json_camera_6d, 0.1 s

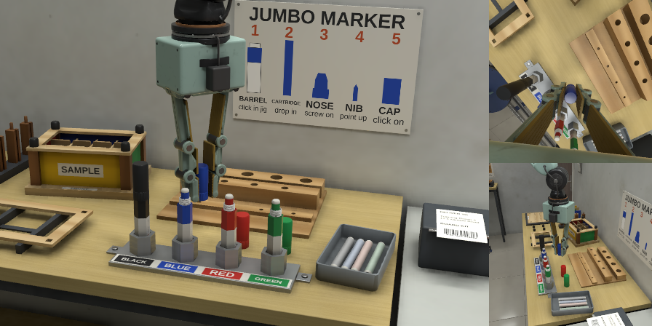R -72 34 1117, -2 94 33, 82 -17 55, 23. Camera 508, 2 -94 -33
{"arm": {"position": [-0.072, 0.034, 1.117], "rotation": [-0.573, -0.286, 0.768, 0.819, -0.174, 0.546], "gripper": 0.023}}

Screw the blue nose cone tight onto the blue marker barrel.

{"arm": {"position": [-0.071, 0.007, 1.107], "rotation": [-0.814, -0.212, 0.541, 0.581, -0.259, 0.772], "gripper": 0.000}}
